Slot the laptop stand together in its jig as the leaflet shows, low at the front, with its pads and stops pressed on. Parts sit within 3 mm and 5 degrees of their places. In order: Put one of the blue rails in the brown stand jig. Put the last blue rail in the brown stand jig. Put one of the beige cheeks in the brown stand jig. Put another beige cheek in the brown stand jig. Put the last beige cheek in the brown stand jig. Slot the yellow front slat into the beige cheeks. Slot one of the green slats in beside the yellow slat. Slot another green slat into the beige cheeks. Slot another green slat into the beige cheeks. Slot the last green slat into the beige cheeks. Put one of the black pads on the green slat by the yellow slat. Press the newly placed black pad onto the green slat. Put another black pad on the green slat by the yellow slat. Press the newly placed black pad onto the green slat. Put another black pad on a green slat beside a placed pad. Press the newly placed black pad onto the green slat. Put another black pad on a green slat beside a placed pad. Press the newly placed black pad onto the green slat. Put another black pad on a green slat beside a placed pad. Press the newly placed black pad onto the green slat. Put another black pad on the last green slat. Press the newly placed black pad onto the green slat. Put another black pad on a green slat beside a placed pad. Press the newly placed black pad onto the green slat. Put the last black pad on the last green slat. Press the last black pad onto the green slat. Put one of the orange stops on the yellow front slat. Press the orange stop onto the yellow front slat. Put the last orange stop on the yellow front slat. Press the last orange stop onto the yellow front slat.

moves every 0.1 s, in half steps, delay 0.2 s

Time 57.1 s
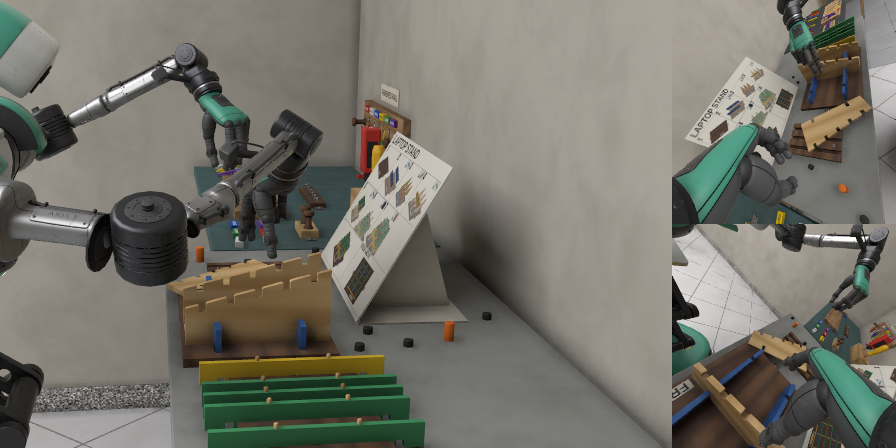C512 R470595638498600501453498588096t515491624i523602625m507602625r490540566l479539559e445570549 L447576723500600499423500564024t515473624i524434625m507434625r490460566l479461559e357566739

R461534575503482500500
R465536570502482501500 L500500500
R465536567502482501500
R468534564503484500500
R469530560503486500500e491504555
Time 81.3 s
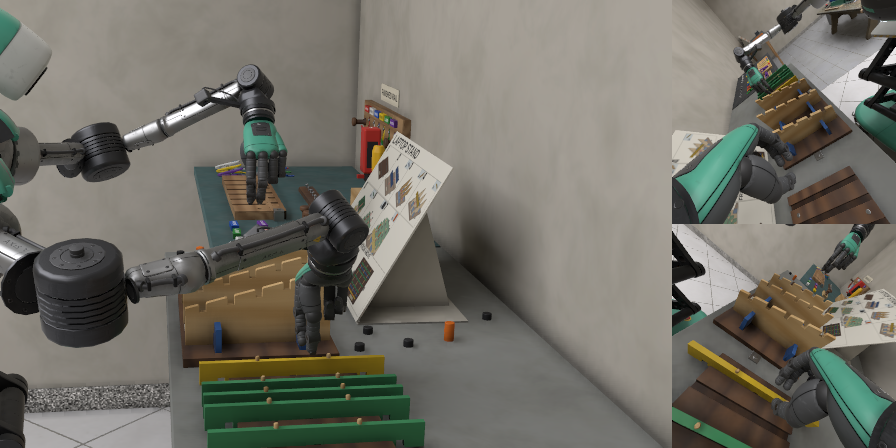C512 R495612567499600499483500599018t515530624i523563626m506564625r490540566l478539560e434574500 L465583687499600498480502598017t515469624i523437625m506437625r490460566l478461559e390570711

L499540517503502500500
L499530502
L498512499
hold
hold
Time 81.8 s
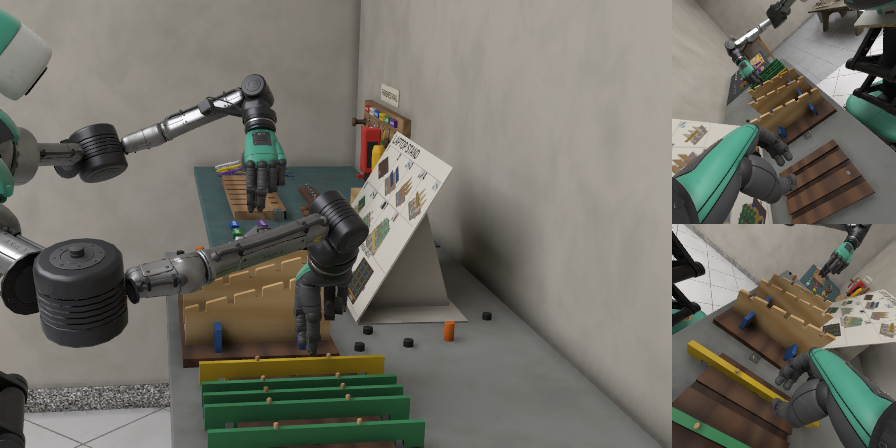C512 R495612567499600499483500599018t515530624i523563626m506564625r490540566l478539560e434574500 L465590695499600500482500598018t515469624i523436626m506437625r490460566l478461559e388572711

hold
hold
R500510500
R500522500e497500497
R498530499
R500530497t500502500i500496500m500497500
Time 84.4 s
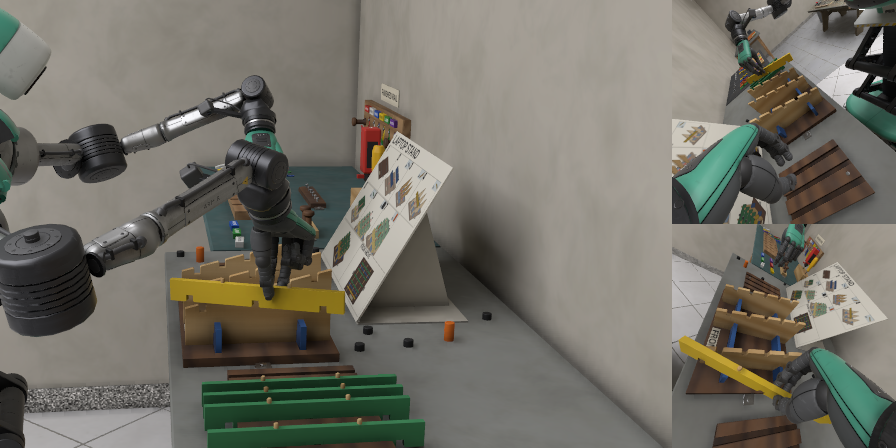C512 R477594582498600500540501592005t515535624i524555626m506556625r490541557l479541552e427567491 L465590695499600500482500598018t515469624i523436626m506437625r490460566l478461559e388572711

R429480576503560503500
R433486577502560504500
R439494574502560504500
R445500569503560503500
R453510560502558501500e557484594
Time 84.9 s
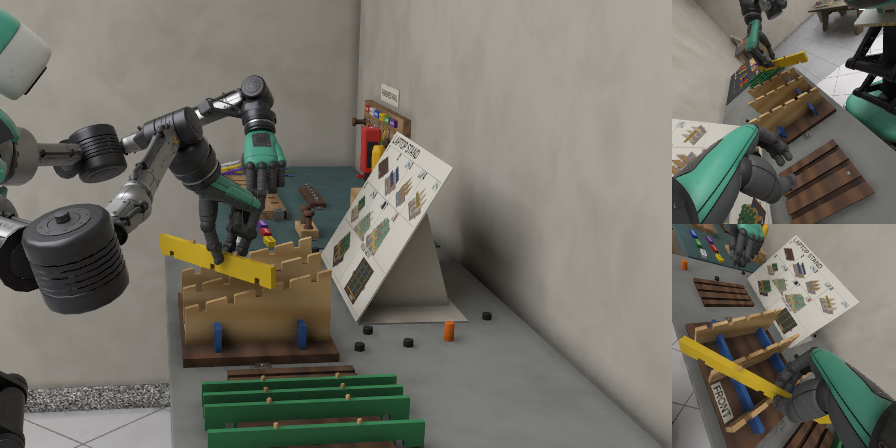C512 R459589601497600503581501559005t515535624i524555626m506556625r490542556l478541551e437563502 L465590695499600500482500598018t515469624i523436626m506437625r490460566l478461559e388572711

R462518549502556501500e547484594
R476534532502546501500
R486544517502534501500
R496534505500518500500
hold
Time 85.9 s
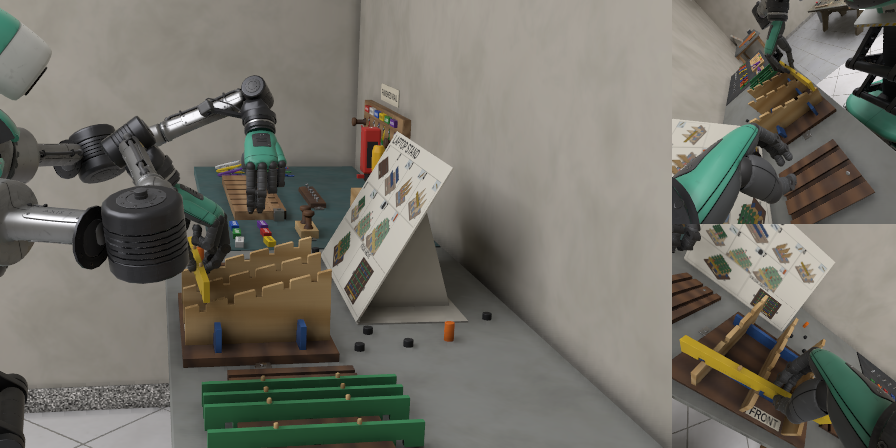C512 R451597612499600505599500517005t515536624i524555626m506556625r490543556l478541551e447563523 L465590695499600500482500598018t515469624i523436626m506437625r490460566l478461559e388572711

R503520503496510505500
R500522503
R498522499
R498520499
R500520500
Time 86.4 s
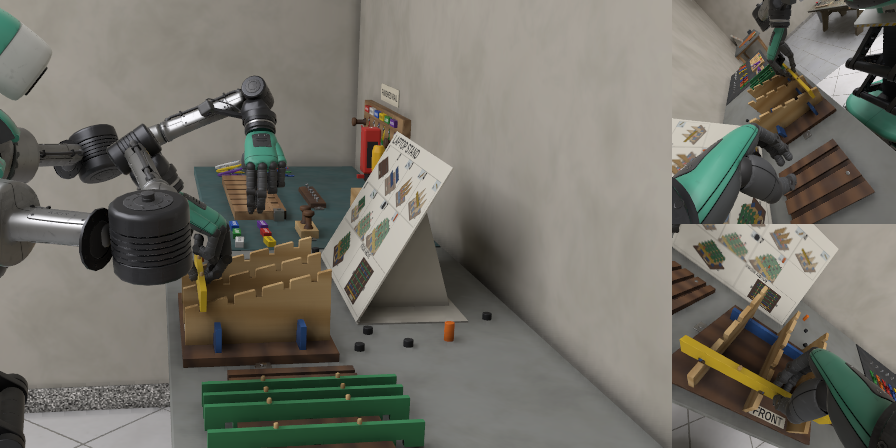C512 R451602613496600503599503511005t515536624i524555626m506556625r490543556l478541551e448564526 L465590695499600500482500598018t515469624i523436626m506437625r490460566l478461559e388572711

R500518500
R500512500
hold
hold
Rt503508497m500496498
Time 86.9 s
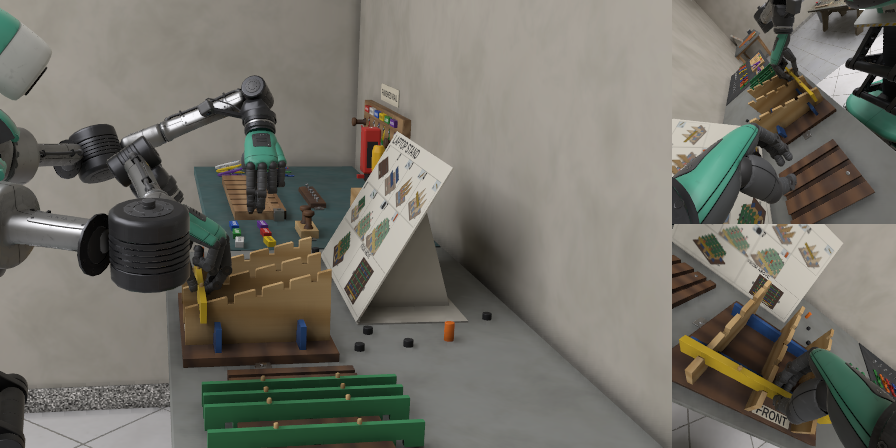C512 R451606613497600503599503511005t515535624i524555626m506556625r490543556l478541551e448567525 L465590695499600500482500598018t515469624i523436626m506437625r490460566l478461559e388572711

Rt502506499i499496499m500497499
Rt501502500i500499500m500499500
Rt499500500i500501500m500501500
Rt500499500i500502500m500502500
Rt500499500i500502500m500503500 L500498500
Rt500498500i500503500m500503500
Rt500498500i500503500m500503500
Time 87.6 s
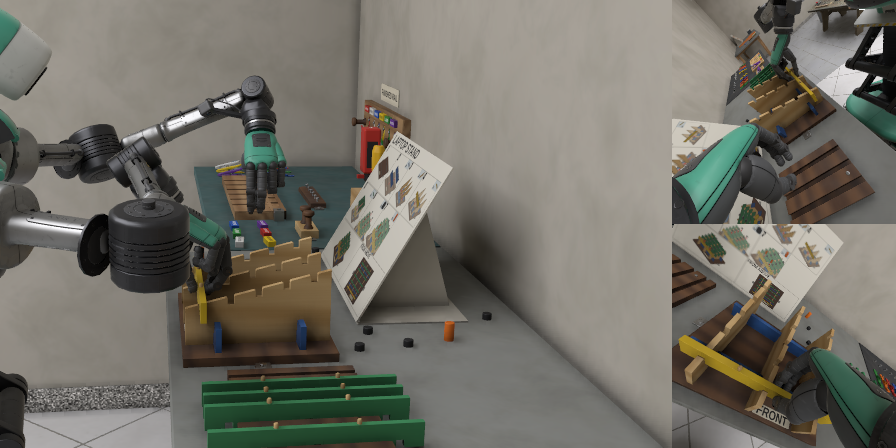C512 R451606613496600503599503511009t515533625i525556626m507557625r490543556l478541551e448567525 L465590695499600500482500598018t515469624i523436626m506437625r490460566l478461559e388572711

Ri500504500r500499501l500499501
Rt500500499i500504500r500498504l501498503
Rt500501500i499502500m500501500r500499504l500498505
R500494500t500499500i499503500m500502500r500498504
R497468500500494500500m500503500r500499505e500480497
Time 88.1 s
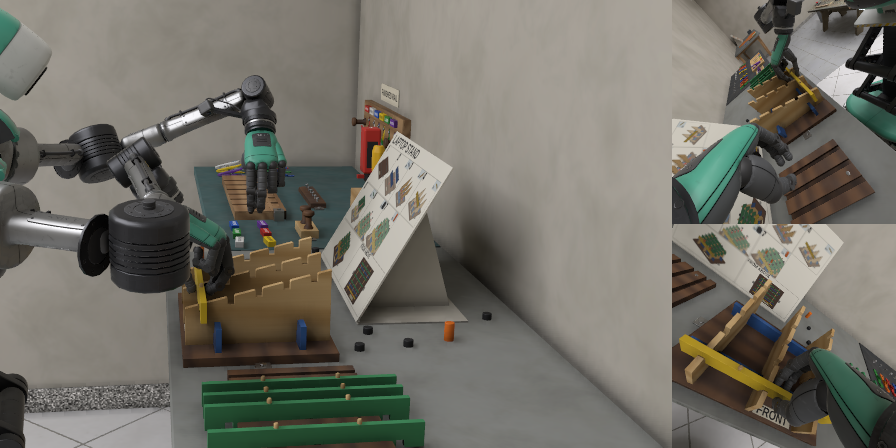C512 R451606613496600503599503511014t515532624i524560626m507561625r490542558l478540552e448567525 L465590695499600500482500598018t515469624i523436626m506437625r490460566l478461559e388572711

R500438497500484500500r500499505l501500502e497468487
R513430482500470500500t500499500r500501503e486472454
R529442462500456500500r500500502l501500502e470486420
R547460437500446497500r500500501l500500502e449498390
R558476418500442497500
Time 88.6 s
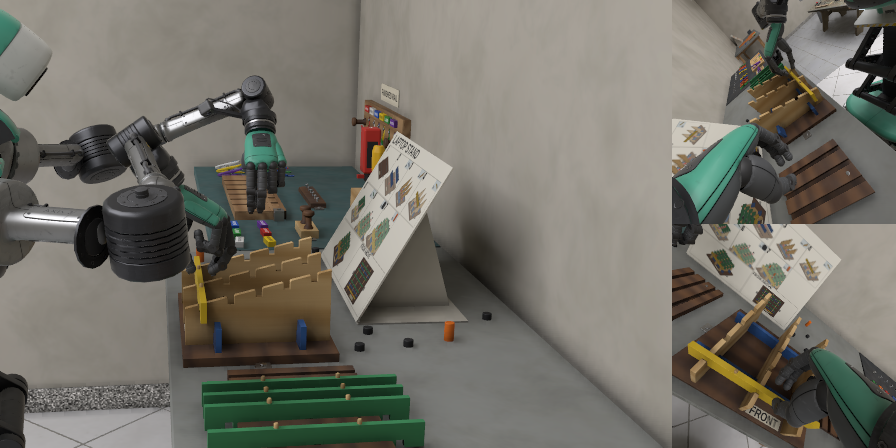C512 R453595611496600502597503526018t515531624i524563626m507564625r490540565l479539557e445562517 L465590695499600500482500598018t515469624i523436626m506437625r490460566l478461559e388572711

R568490406500440500500
R574502398500440500500
R578510393501440498500
R581516390501442496500
R581520390501442496500
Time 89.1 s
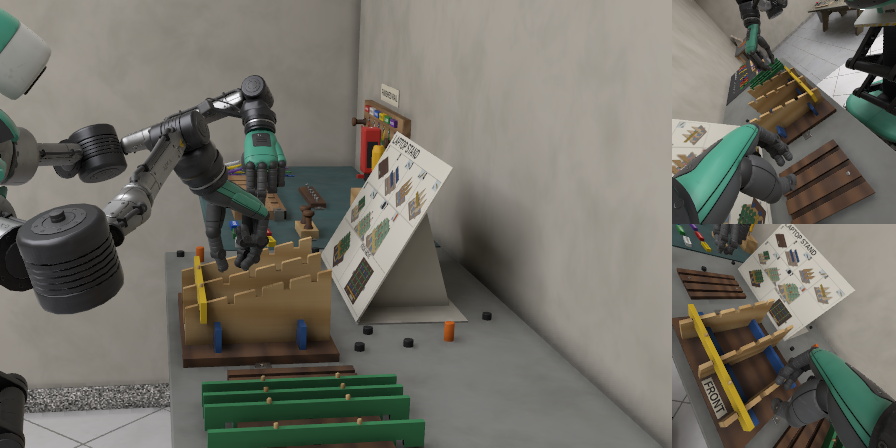C512 R468591591496600500575503566018t515531624i524563626m507564625r490540566l478539559e431564495 L465590695499600500482500598018t515469624i523436626m506437625r490460566l478461559e388572711

R578526391500440497500
R573532397500440497500
R568536406500440497500e518510515
R558542421500440497500e532512527
R547544435500440497500e539514535
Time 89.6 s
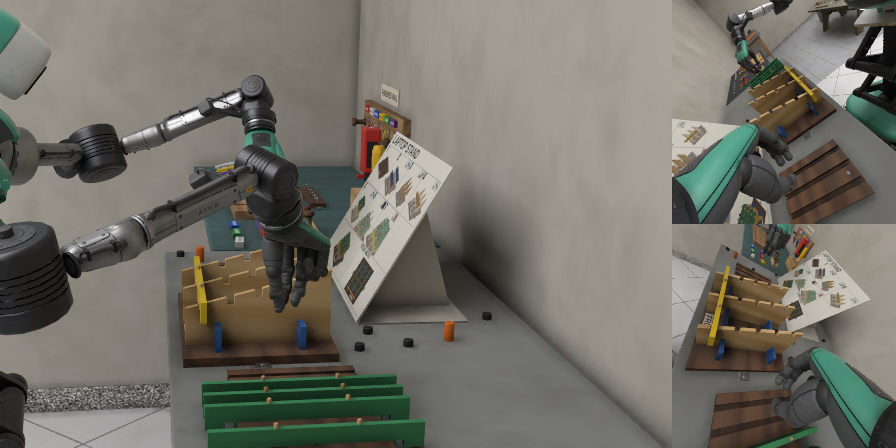C512 R490598561498600500527501596018t515530624i524563626m507564625r490540566l478539559e423567488 L465590695499600500482500598018t515469624i523436626m506437625r490460566l478461559e388571711

R528554461498450499500e537514534
R513554485498462499500e525516526
R503538497498478499500
hold
hold
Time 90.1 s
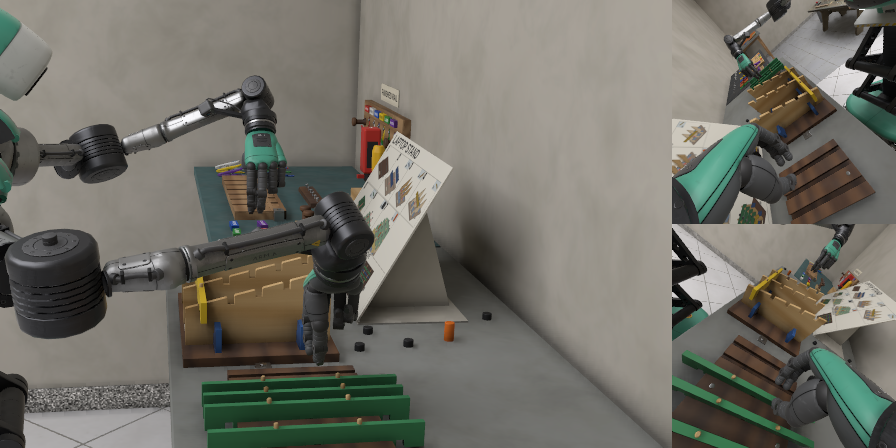C512 R498611550498600500485500599018t515530624i524563626m507564625r490540566l478539559e430571495 L465590695499600500482500598018t515469624i523436626m506437625r490460566l478461559e388572711

hold
R500510500
R500522500
R500530500
R500530500t500503500i500496499m500497500
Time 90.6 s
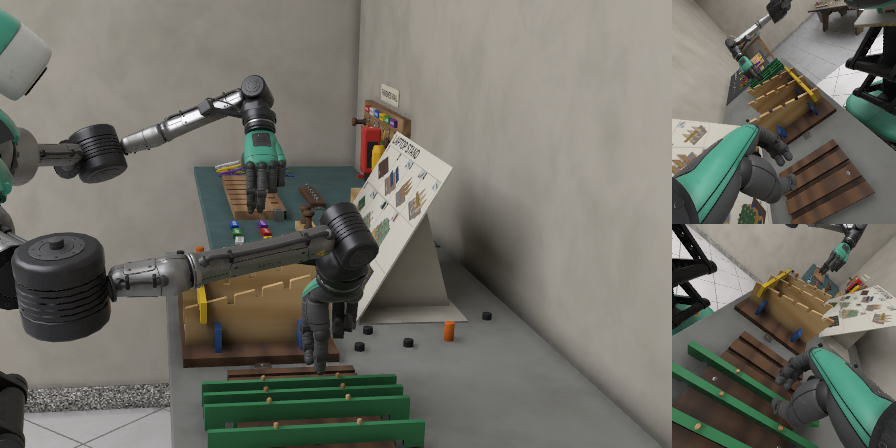C512 R498613550499600499483500599018t515530624i524563626m507564625r490540566l478539559e430571495 L465590695499600500482500598018t515469624i523436626m506437625r490460566l478461559e388572711

R500524500t500505500i500493499m500495500
R498516499i500494500m500495500
Rt500504500i500496500m500495500
Rt500504500i500495500m500495500
Rt500501500i500499500m500495500
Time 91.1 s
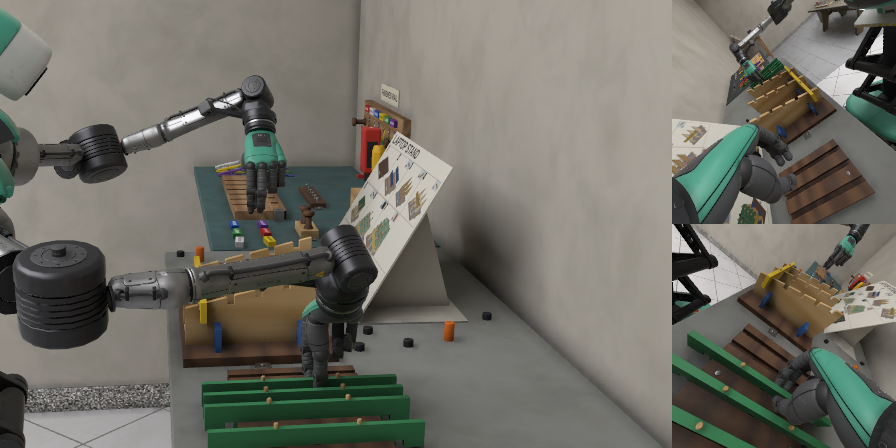C512 R498619549499600499483500599009t515535624i524558626m507559625r490540566l478539559e430573495 L465590695499600500482500598018t515469624i523436626m506437625r490460566l478461559e388572711

Rt500502499i500499499m500499499
Rt501507497i499497498m499498498r500500499l500500499
Rt501510497i499496499m499497498r500500497l501500497
Rt501508498i499496499
R500494500r500500497l501501497
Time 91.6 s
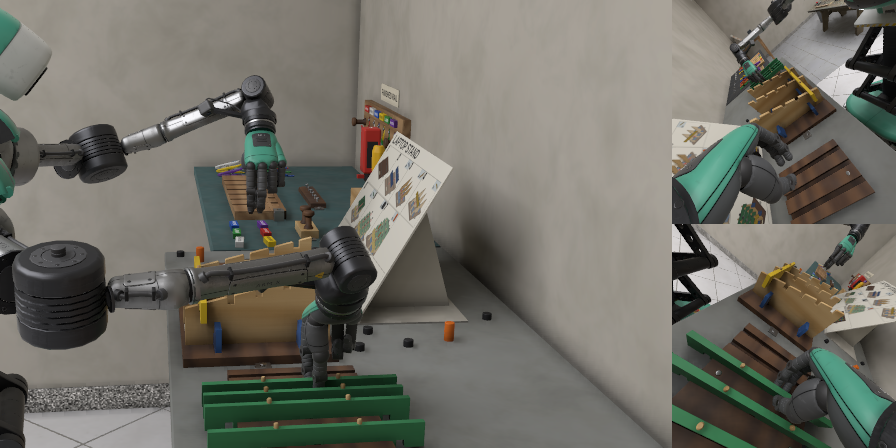C512 R498619549499600499483500599006t515536624i524556625m506557625r490540566l478539559e430573495 L465590695499600500482500598018t515469624i523436626m506437625r490460566l478461559e388572711

R500474500m500496498r500500497l501501498
R499450504500504500500r500500497l500501498
R486430523500524500500
R474420544500546500500r500500497l500500498
R461418566499556502500
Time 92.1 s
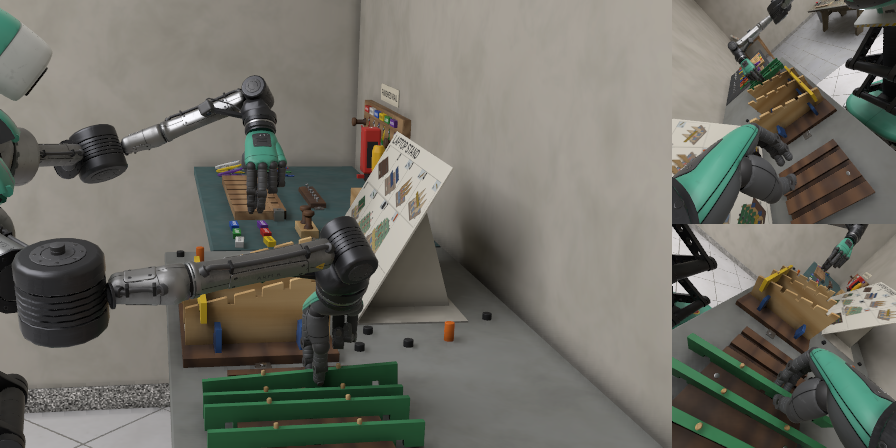C512 R498614550499600499484500599006t515536624i524556626m506557625r490540561l479540555e430572495 L465590695499600500482500598018t515469624i523436626m506437625r490460566l478461559e388572711

R452422582502558501500e475472477
R445432595502560501500r500501498l500501499e486476486
R440440601503560503500e500478500
R437454607502560504500e518484515
R438460609503558503500t500507498r499502499l500501499
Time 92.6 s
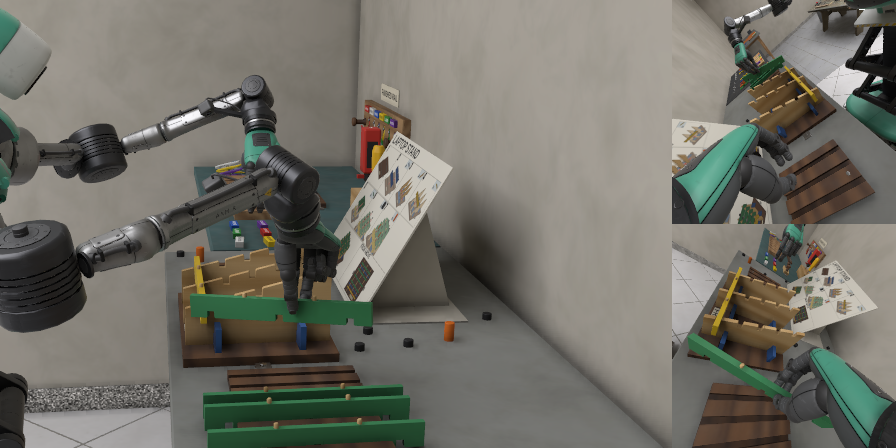C512 R488595567499600499530501595006t515536624i524556625m506557625r490540558l479540553e424566489 L465590695499600500482500598018t515469624i523436626m506437625r490460566l478461559e388572711

R437474607503558503500
R441482605503560503500
R444492599503560503500
R449500593502560501500e564478589
R455512579502560501500
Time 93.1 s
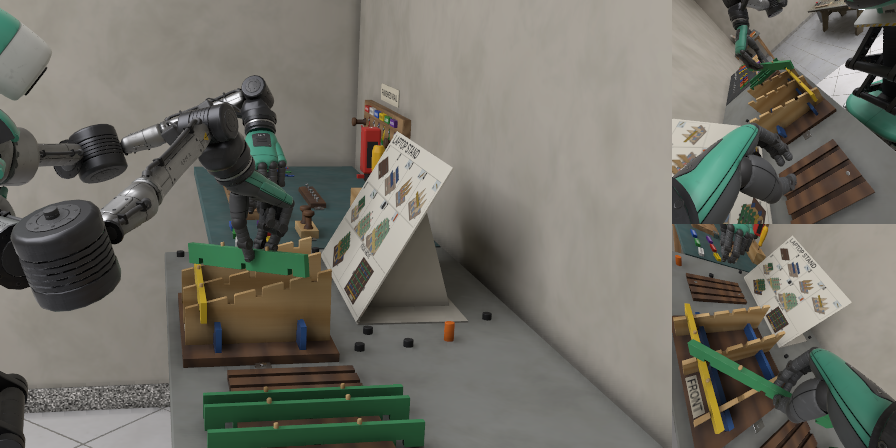C512 R471586597497600502577501564006t515536624i524556625m506556625r490542557l478542551e437561502 L465590695499600500482500598018t515469624i523436626m506437625r490460566l478461559e388572711

R463522566502558501500
R474538544503548500500
R486548523503534500500
R494536508500518500500
hold
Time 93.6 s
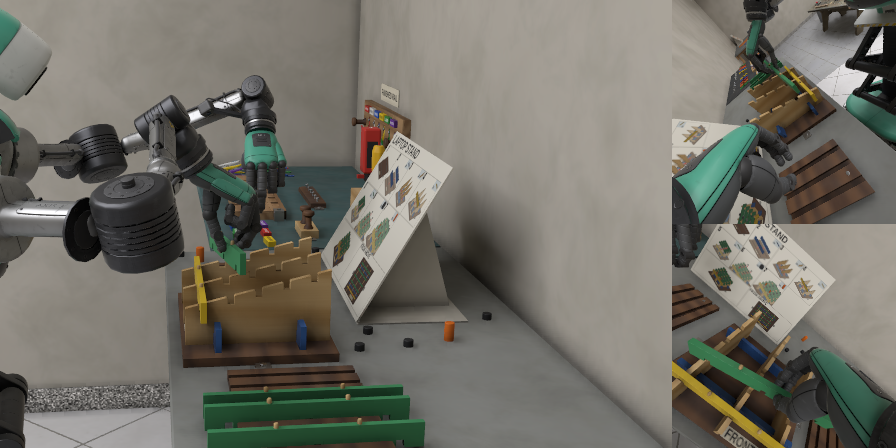C512 R462592613499600505598500522006t515536624i524556625m506556625r490542557l478542551e447560522 L465590695499600500482500598018t515469624i523436626m506437625r490460566l478461559e388572711

hold
hold
hold
R503506500512500502500
R504512501519502503500
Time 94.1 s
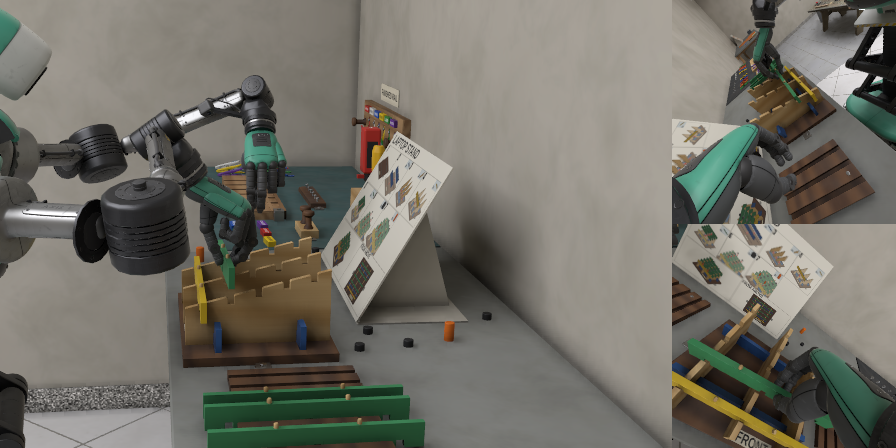C512 R461595614499600505599500517006t515536624i524556625m506556625r490542557l478542551e447560523 L465590695499600500482500598018t515469624i523436626m506437625r490460566l478461559e388572711

R502518501514502502500
R499522502
R500524500
R498522499
R498518499e498502496
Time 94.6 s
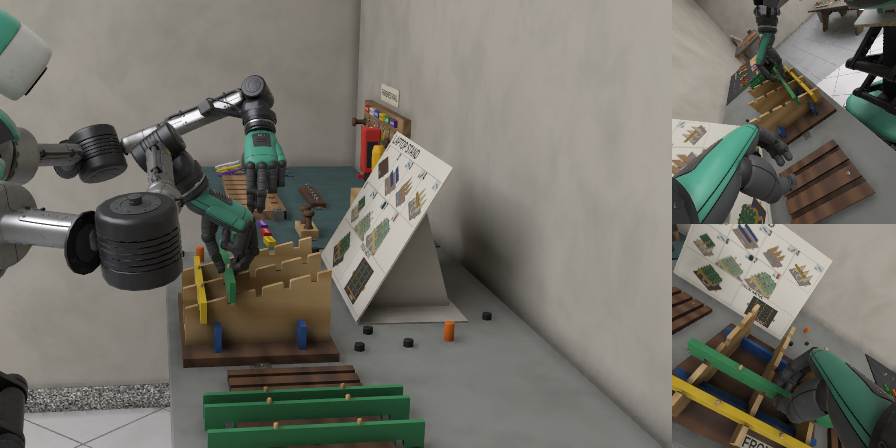C512 R462600615498599513599500516006t515536624i524556625m506556625r490542557l478542551e446565519 L465590695499600500482500598018t515469624i523436626m506437625r490460566l478461559e388572711

R500518500
R500510500
hold
Rm500498500
hold
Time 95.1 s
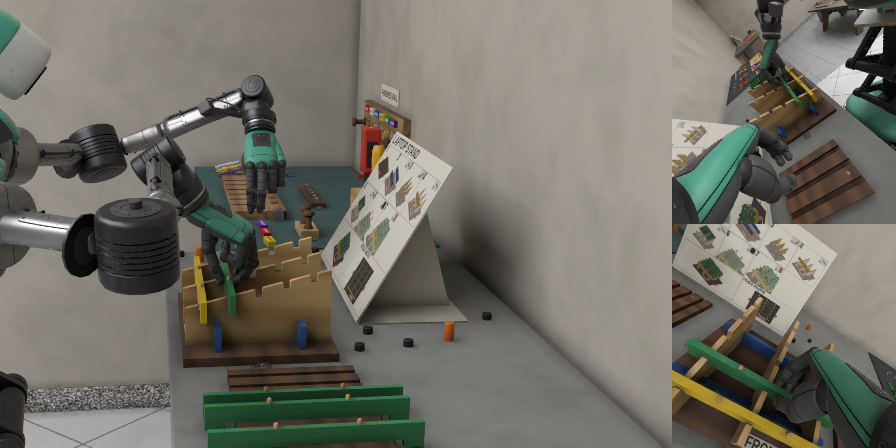C512 R462603615498599513599500516005t515536624i524556625m506556625r490542557l478542551e446565519 L465590695499600500482500598018t515469624i523436626m506437625r490460566l478461559e388572711

R500500500t500506498
Rt500502499i500499499m500499499
Rt500499500i500501500m500500499
Rt500499500i500502500m500501499
Rt500498500i500502500m500502500
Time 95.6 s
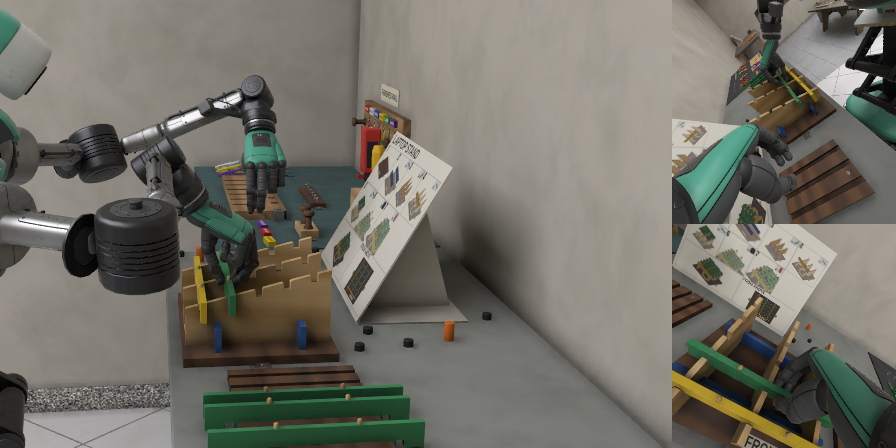C512 R462603615498599513599500516008t515535624i524557625m507557625r490542557l478542551e446565519 L465590695499600500482500598018t515469624i523436626m506437625r490460566l478461559e388572711

Rt500498500i500503500m500503500
Rt500498500m500503500
Ri500503500r500500502l500499502
R500494500500498500500t500498500i500503500m500503500l501498503
R499468502500494500500i500503500r500498506l501498506
R501440498500486500500r500499504
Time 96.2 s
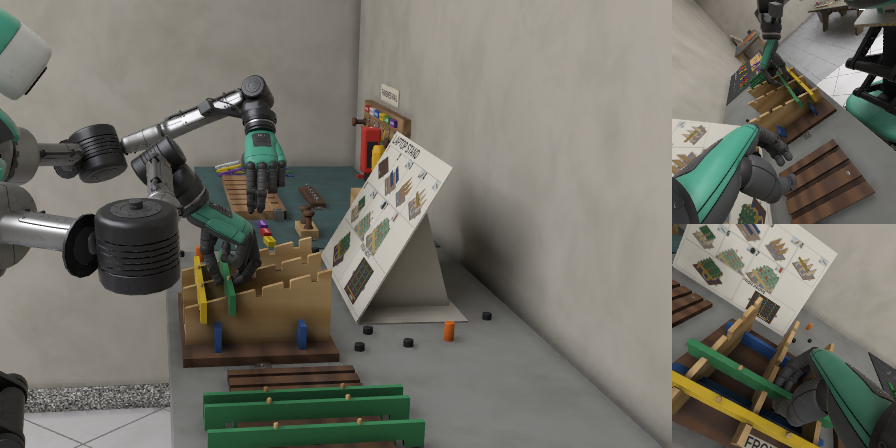C512 R462603615498599513599500517014t514532624i524561625m507561625r490542558l478541553e446565519 L465590695499600500482500598018t515469624i523436626m506437625r490460566l478461559e388572711

R511432478498472499500m500501500r500500504l500500503
R524444452498460499500r500500502l500500502
R540464421497450500500r500500502l500500502
R551480402496444499500r500500502e432502397
R559496388497442497500r500500502e424504403
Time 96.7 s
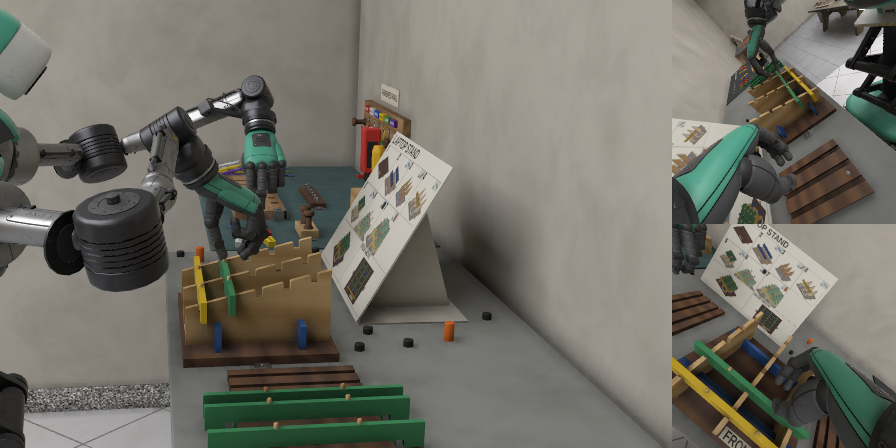C512 R465590609496599511592500538017t514531624i524563625m507563625r490541564l478539558e443562512 L465590695499600500482500598018t515469624i523436626m506437625r490460566l478461559e388572711

R562504382495440496500
R561514379495440496500r500499501
R561518379497440495500
R561526379497440495500
R561528379495440493500
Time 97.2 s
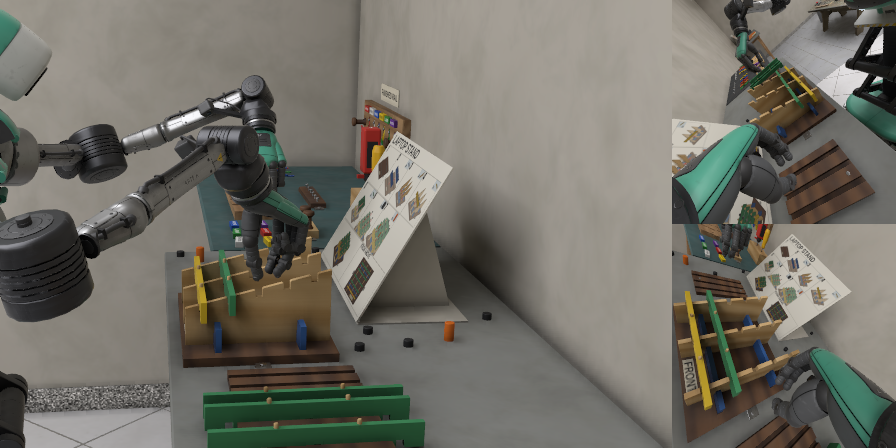C512 R480591579493600505562500579017t514531624i524563625m507563625r490541566l478539559e426564490 L465590695499600500482500598018t515469624i523436626m506437625r490460566l478461559e388572711

R559534382497440495500
R555540387498440493500e514508512
R548546402498440493500e528508523
R538550423498444493500e535508529
R523558454498454496500e533516530
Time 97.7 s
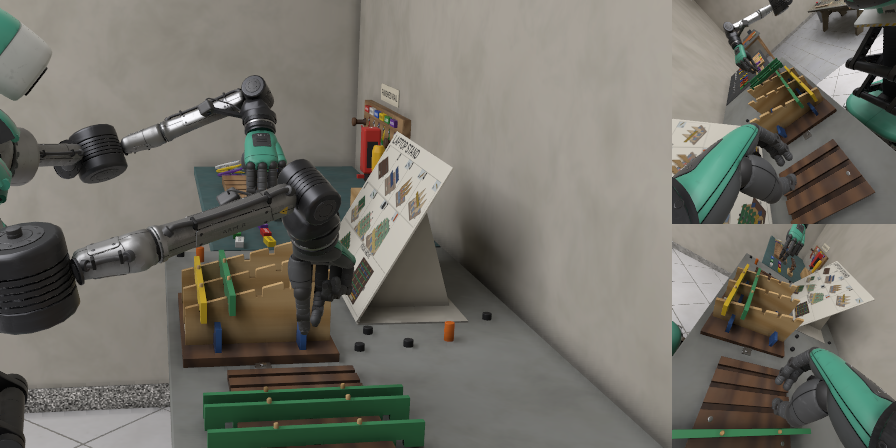C512 R496600549497600501514500599018t514531624i524563625m507563625r490540566l478539559e423566488 L465590695499600500482500598018t515469624i523436626m506437625r490460566l478461559e388572711

R511558481498466499500
R503536497498480499500
R500514500
hold
hold
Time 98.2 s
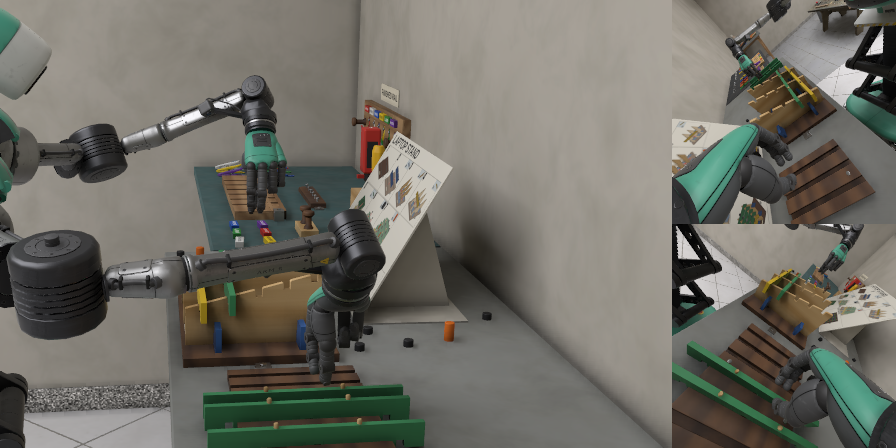C512 R500612541498600500483500598018t514531624i524563625m507563625r490540566l478539559e429570494 L465590695499600500482500598018t515469624i523436626m506437625r490460566l478461559e388571711

R500510500
R500522500
R500530500
R500532500t501503500i500498500m500498500
R500524500t501505500i500496500m500496500
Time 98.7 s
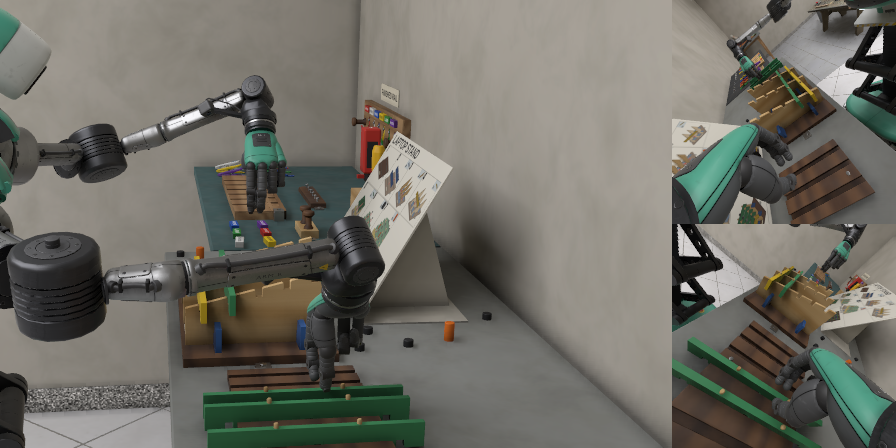C512 R500616541499600499483500599018t514531624i524563625m507563625r490540566l478539559e429571494 L465590695499600500482500598018t515469624i523436626m506437625r490460566l478461559e388571711

R500514500i500496500
Rt500504500i500495500m500496500
R497502500t500504500i500495500m500496500
Rt500504500i500495500m500496500
Rt500502500i500499500m499500500
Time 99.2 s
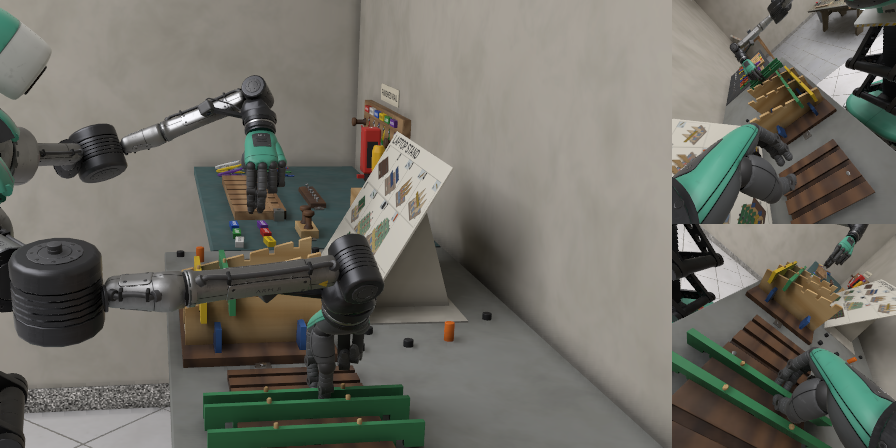C512 R500619541499600500483500599007t515536625i524558626m507558625r490540566l478539559e429572494 L465590695499600500482500598018t515469624i523436626m506437625r490460566l478461559e388571711

Rt501506498i499498499m499499499r500500499l501500499
Rt501509496i499497498m500498498r500500497l501500497
Rt501508497
R500494500t501508498i499494499m500495499r500500497
R500472500i499494499r500500497l500500498
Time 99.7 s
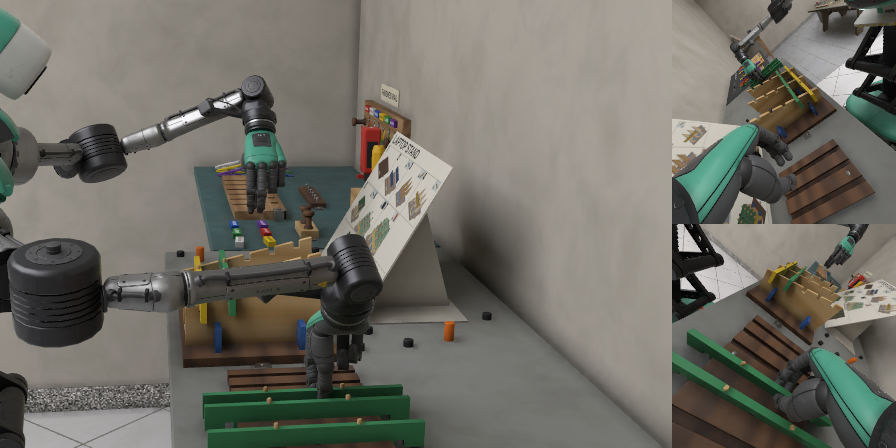C512 R500619541499600499483500599006t515537624i524557625m507558625r490540564l479540557e429572494 L465590695499600500482500598018t515469624i523436626m506437625r490460566l478461559e388571711

R499448504500506500500l500500498
R490430525499526502500t501509497r500500497l501501498
R479424550499546502500m500497498r500501497l501501498
R469422575500556500500
R462428593502558501500r500501498l500500498e475474477
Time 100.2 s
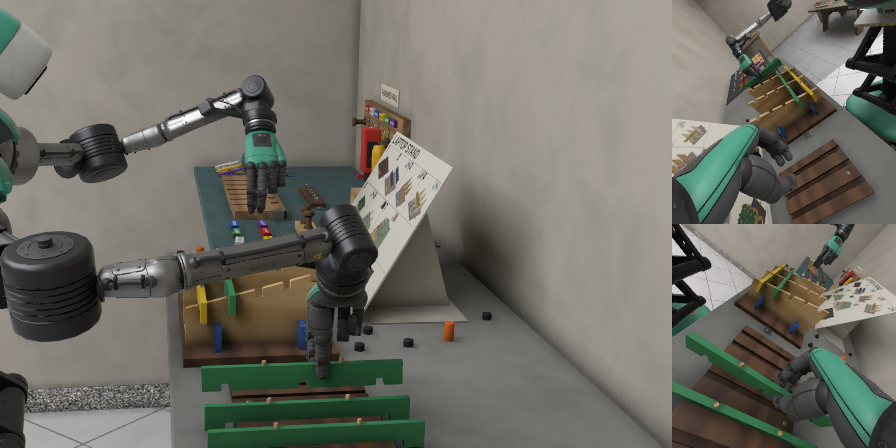C512 R498607546498600499500501600005t515537625i524556626m506557625r490540560l479540554e427569491 L465590695499600500482500598018t515469624i523436626m506437625r490460566l478461559e388571711

R457434608502558501500
R454442615500560503500
R453450619502560504500r500501499l500501499
R453456622503560503500
R453464625503560503500e550482547
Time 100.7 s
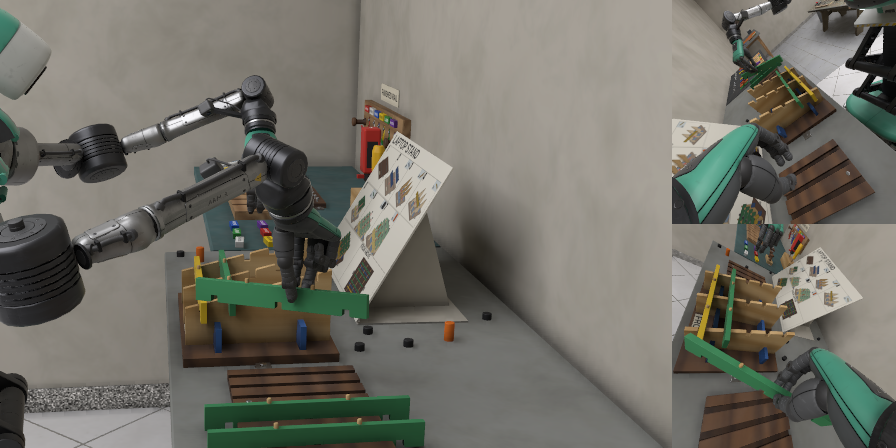C512 R489592569497600499545502589005t515537624i524556626m507557625r490541558l479540552e424564489 L465590695499600500482500598018t515469624i523436626m506437625r490460566l478461559e388572711

R456472625503560503500
R458482619502560501500
R462490611502560501500
R466502597503560500500
R472516581503558500500e544480597
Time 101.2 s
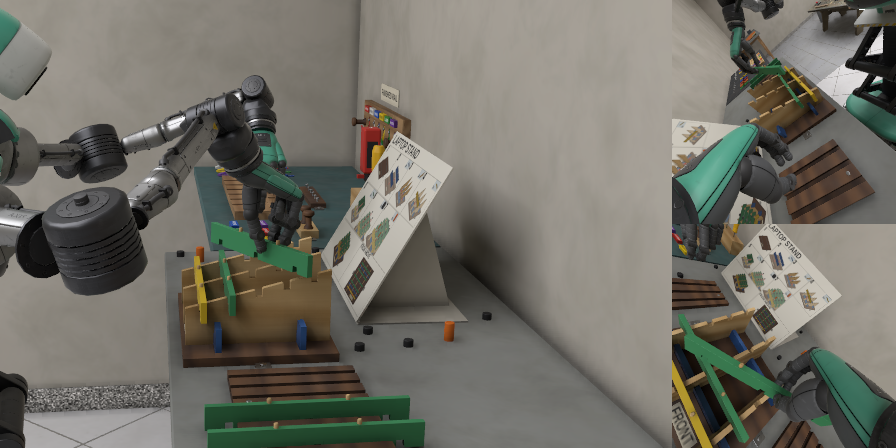C512 R476584603497600502586502551005t515537624i524556626m507557625r490542557l478541551e441559508 L465590695499600500482500598018t515469624i523436626m506437625r490460566l478461559e388572711

R481534551502548501500
R490546528502534501500
R497534510
R499514502500506500500
hold
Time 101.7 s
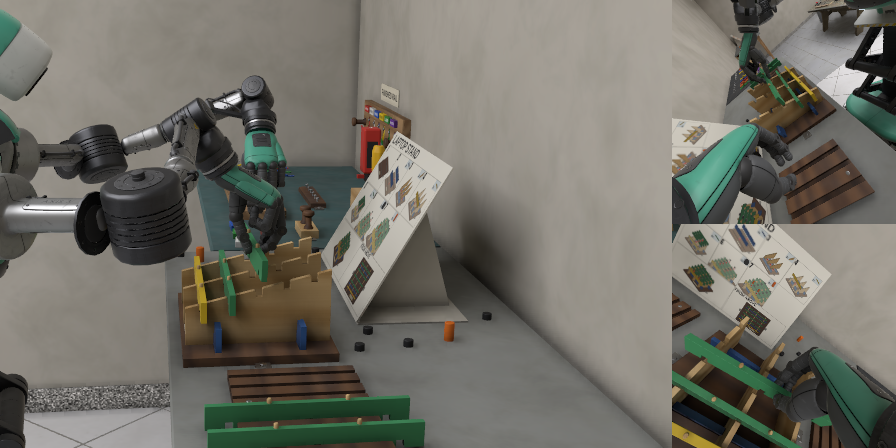C512 R472592616498600505598501518005t515537624i524556626m507557625r490542557l478541551e447558524 L465590695499600500482500598018t515469624i523436626m506437625r490460566l478461559e388572711

hold
R499506502503502497500
R499514502504504493500
R497522500504502493500
R498522499
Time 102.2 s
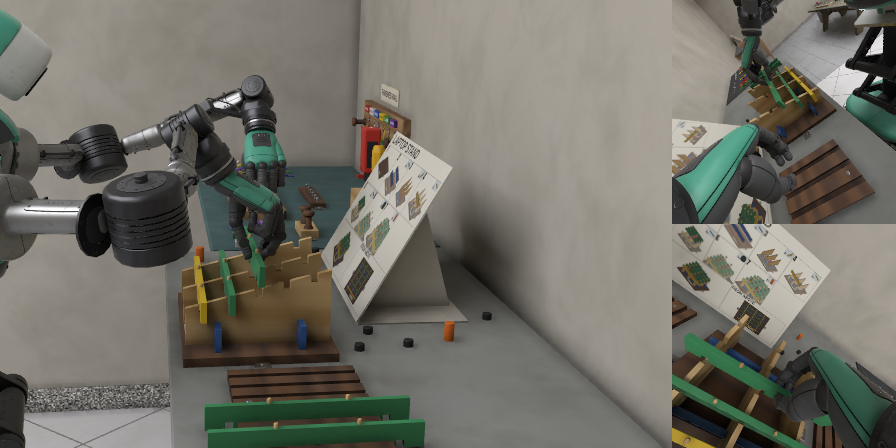C512 R472594616500600506599499515005t515537624i524556626m507557625r490542557l478541551e448559524 L465590695499600500482500598018t515469624i523436626m506437625r490460566l478461559e388572711

R498522499
R500520500
R500520500
R500518500
hold
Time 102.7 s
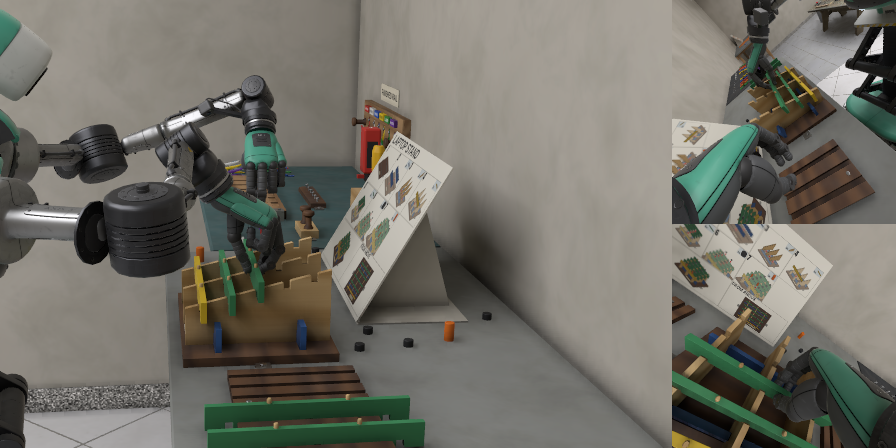C512 R472600616502600506599497515005t515537624i524556626m507557625r490542557l478541551e448562524 L465590695499600500482500598018t515469624i523436626m506437625r490460566l478461559e388572711

hold
R498502499
hold
Rt501506498i499496498m500498499
Rt500502500i500499500m500499500
Rt500499500i500501500m500501500
Rt500499500i500501500m500501500
Rt500498500i500502500m500502500
